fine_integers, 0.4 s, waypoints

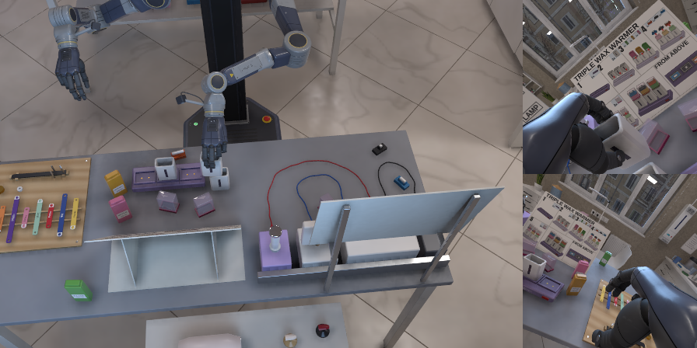R 435 -455 273, 31 14 -94, 95 -4 31, 62, tips 15 8 124, 23 85 125, 6 85 125, -10 40 66, -21 39 60. L 689 -57 193, 31 -2 -95, -95 7 -31, 37, tips 14 -17 125, 24 -68 125, 6 -69 125, -10 -43 55, -22 -41 51. Base. Camera 1639 39 1520, -55 4 -83, 8 100 -1
43482,-45498,27315,21256,20923,4854,6206,1502,810,12442,2349,8510,12534,615,8521,12544,-973,4017,6605,-2129,3933,5977,68909,-5701,19349,-19757,21353,-3303,3698,1431,-1664,12452,2375,-6829,12533,596,-6894,12521,-1004,-4322,5547,-2174,-4146,5074,0,0,0

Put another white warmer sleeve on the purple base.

43485,-45473,27320,21266,20931,4780,6272,1442,848,12440,2345,8468,12522,609,8575,12530,-977,4029,6547,-2112,3932,5981,63572,-12406,16581,-19801,21332,-3252,2247,1527,-3562,12068,2272,-5935,12316,566,-6094,12281,-1019,-4353,5526,-2131,-4144,5073,0,1,0
